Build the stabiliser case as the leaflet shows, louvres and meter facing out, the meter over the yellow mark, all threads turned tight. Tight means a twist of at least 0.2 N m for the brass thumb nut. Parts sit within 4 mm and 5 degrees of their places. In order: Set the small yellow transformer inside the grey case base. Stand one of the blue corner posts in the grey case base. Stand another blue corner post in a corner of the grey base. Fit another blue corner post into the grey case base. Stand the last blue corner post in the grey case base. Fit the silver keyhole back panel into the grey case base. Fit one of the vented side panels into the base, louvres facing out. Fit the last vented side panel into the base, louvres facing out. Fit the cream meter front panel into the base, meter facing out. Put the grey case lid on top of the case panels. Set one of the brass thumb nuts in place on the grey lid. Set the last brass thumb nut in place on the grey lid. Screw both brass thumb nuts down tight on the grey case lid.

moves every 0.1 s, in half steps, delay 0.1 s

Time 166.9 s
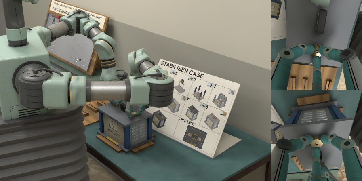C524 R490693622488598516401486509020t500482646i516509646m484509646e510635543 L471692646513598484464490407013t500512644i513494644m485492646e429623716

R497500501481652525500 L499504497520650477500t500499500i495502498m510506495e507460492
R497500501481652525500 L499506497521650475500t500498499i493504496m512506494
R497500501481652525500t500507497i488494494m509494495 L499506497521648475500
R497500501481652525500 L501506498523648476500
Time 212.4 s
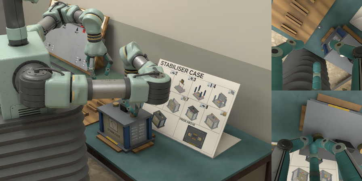C524 R490691622500600501464500593004t500483647i502503645m493496645e508637554 L451671671500600500597500523059t500538647i532481646m467482647e407617725

Rt500519490i481487485m520493485
R497500497t500512493i487491489m515496489
R499494496t500498499i505501498m498504498
R499488496t500485501i522510502m483513502
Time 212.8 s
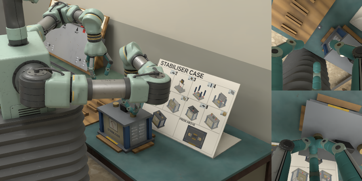C524 R490691622500600500464500593000t500488645i500503644m492496644e508637554 L451670671500600500597500523059t500538647i532481646m467482647e407617725

R499482496t500482502i526512503m479515503
R499484497m484515503
Rt500494501i511506501
hold
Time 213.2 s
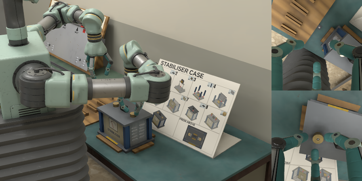C524 R490689622500600500463500593041t500471646i524514647m475511646e508636554 L451670671500600500597500523059t500538647i532481646m467482647e407617725

Ri501500500m500502500
hold
Rt500501500i499500500m501501500
Ri499500500
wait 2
R495518496500498500500
R493534496500492500500
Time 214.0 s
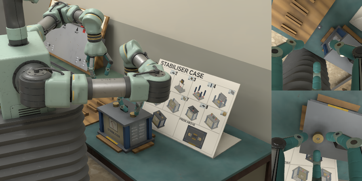C524 R490689622500600500463500593043t500471647i525515647m475515646e508635554 L451670671500600500597500523059t500538647i532481646m467482647e407617725

R493534496500464500500
R497520497500434500500
R497506497500410500500
R499500497500398500500
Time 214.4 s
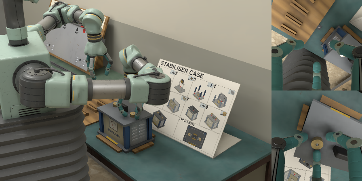C524 R489694622500600500444500583042t500471647i525515646m475515646e508637554 L451670671500600500597500523059t500538647i532481646m467482647e407617725

R499500496500394500500
R499500496500398500500
R501500496500424500500i501499500
hold
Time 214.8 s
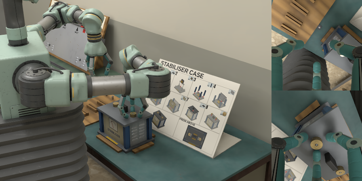C524 R489694622500600500409500541042t500471647i524515646m475515646e508632554 L451670671500600500597500523059t500538647i532481646m467482647e407617725

R501500498t500499500
hold
hold
Rm500500501
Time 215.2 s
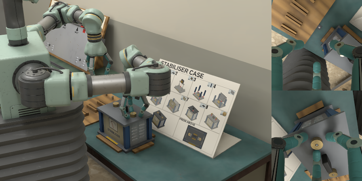C524 R489694622500600500404500529042t500471647i525514646m475514646e508630554 L451670671500600500597500523059t500538647i532481646m467482647e407617725

Ri501499501
hold
R498500499
R497498501
R497496503
hold
Ri500501500
hold
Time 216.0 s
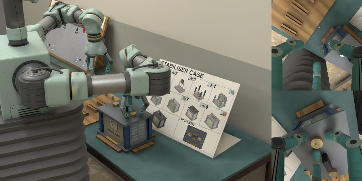C524 R489694622500600500404500529042t500471647i526513647m475514647e508630555 L451670671500600500597500523059t500538647i532481646m467482647e407617725

Ri499501500
hold
Rt500504500i495498499m505497499
Rt500505500i495497499
Rt500505500i495497500m505497500
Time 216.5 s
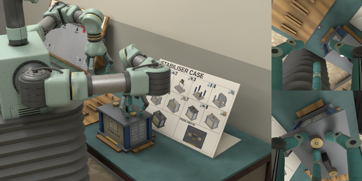C524 R489694622500600500404500529039t500472647i524514647m477513647e508630555 L451670671500600500597500523059t500538647i532481646m467482647e407617725

Rt500505500i496498500m504498500
Rt500505500i496498500m504498500
Rt500505500i495497500m505497500
R499498497502504501500t500505500m505498500
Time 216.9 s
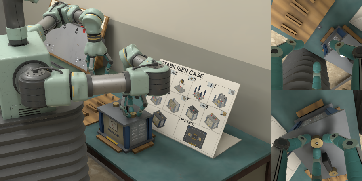C524 R489694622500600500404500529027t500479647i519511647m482510647e508630555 L451670671500600500597500523059t500538647i532481646m467482647e407617725

R499498497502514501500t500505500i496497500m505498500
R499498497502524501500t500503499i495497498m504498498
R499498497500532500500t500510495i486492492m513492492
R499498497500538500500t500517491i477488486m521487486
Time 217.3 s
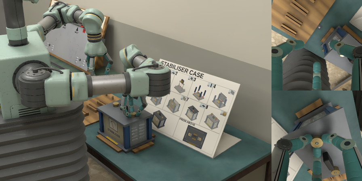C524 R489693623500600501407499536022t500481647i517509647m485509647e508631554 L451670671500600500597500523059t500538647i532481646m467482647e407617725

R499498497500540500500t500514493i481490489m516489490
R497496497500542500500i482491490
R497496497500540500500m514489491
R497496497500538500500t500514493i480493489m515488490
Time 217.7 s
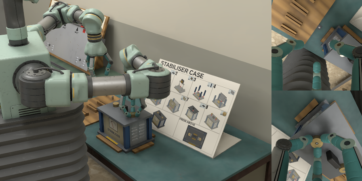C524 R489694622500600500417499556020t500482646i517507646m487510646e508633554 L451670671500600500597500523059t500538647i532481646m467482647e407617725

R499496497500528500500t500516492i478493488m517485488
Rt500517491i475492486m518483487
Rt500518490i474493485m518482485
Rm518481485
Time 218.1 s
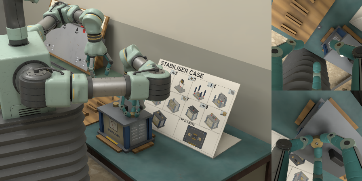C524 R489694622500600500426500567019t500482646i517506646m488511646e508634554 L451670671500600500597500523059t500538647i532481646m467482647e407617725

Rm518480486
hold
Ri473494486m517480486
hold
R499494497i473495486m517479486
hold
Ri472496485m516479486
hold
R499494497
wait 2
R499492497501506498500
R499490497501512498500
R499488497501516498500
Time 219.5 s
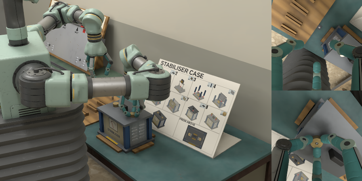C524 R489694622500600500426500567019t500482646i516508646m486509646e508634554 L451670671500600500597500523059t500538647i532481646m467482647e407617725

R499490497500516500500t501518491m517479485
hold
hold
hold
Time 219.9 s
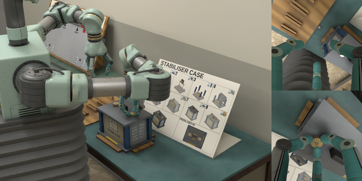C524 R489693622500600500431500572019t500482646i516508646m486509646e508634554 L451671671500600500597500523059t500538647i532481646m467482647e407617725

hold
R499490497t500510496i486496494m510491494
Rt500501500i499500500m501500500
Rt500499500i501501500m499501500
R499490497t500497499i502502499m497501499
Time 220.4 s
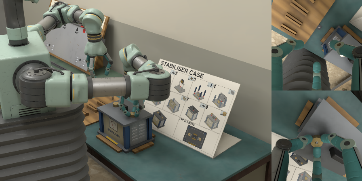C524 R489693622500600500431500573022t500481647i518508647m485510647e508634554 L451670671500600500597500523059t500538647i532481646m467482647e407617725

Rt500497499i502502499m497501499
R497492497t500492500i506504500m492504500
R497478495t500485500i513508500m485508500
R500458494t500485500i513508500m486508500
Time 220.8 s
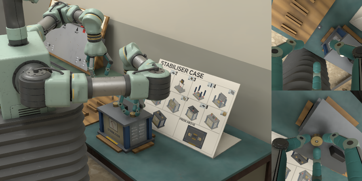C524 R489692622500600500432500573033t500475646i521512646m480512646e508634555 L451670671500600500597500523059t500538647i532481646m467482647e407617725

R511428478500494500500t500490500m490506500
R525406462500488500500
R547402435500476500500
R560414419500470500500
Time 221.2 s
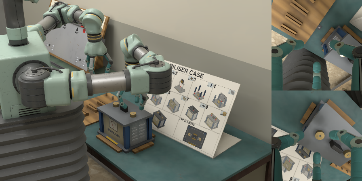C524 R492681619500600500429500571059t500463646i533518646m468519646e509627552 L451671671500600500597500523059t500538647i532481646m467482647e407617725

R558438420500470500500
R547456435500476500500
R526474460
hold
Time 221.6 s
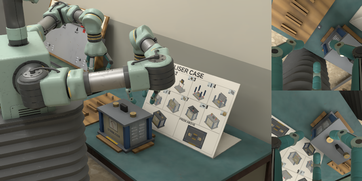C524 R500671608500600501419500559059t500462646i533519646m468519646e510617539 L451670671500600500597500523059t500538647i532481646m467482647e407617725

hold
hold
hold
hold
hold
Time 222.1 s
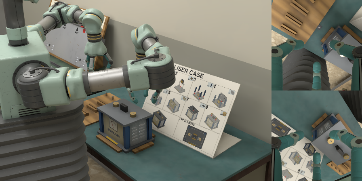C524 R501670606500600500418500558059t500462646i533519646m468519646e509616537 L451671671500600500597500523059t500538647i532481646m467482647e407617725

R499498497
R499500497
hold
hold
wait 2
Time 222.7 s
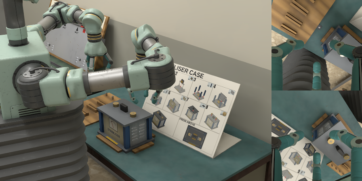C524 R501670606500600500418500558059t500462646i533519646m468519646e509616537 L451670671500600500597500523059t500538647i532481646m467482647e407617725

hold
R499498497
hold
hold
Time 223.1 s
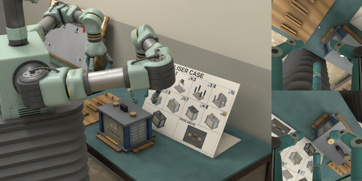C524 R501670606500600500418500558059t500462646i533519646m468519646e509616537 L451670671500600500597500523059t500538647i532481646m467482647e407617725

hold
hold
hold
hold
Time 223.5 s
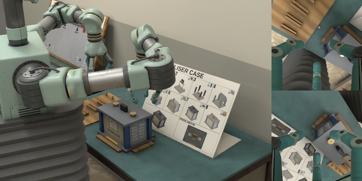C524 R502670606500600500418500558059t500462646i533519646m468519646e509616537 L451670671500600500597500523059t500538647i532481646m467482647e407617725

done
